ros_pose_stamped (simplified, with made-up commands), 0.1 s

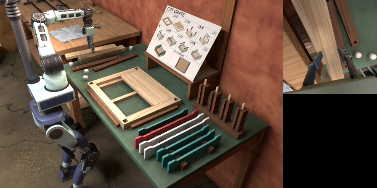R 421 369 122, 0 0 -100, -9 -100 0, 63. Base. Camera -249 -1382 1001, 44 68 -58, 84 -54 0
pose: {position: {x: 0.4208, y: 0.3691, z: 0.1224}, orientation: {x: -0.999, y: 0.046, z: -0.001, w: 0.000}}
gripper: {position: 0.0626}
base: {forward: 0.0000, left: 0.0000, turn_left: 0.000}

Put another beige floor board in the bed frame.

pose: {position: {x: 0.4093, y: 0.3110, z: 0.1314}, orientation: {x: -0.993, y: 0.120, z: 0.001, w: -0.004}}
gripper: {position: 0.0530}
base: {forward: -0.0002, left: 0.0002, turn_left: 0.000}
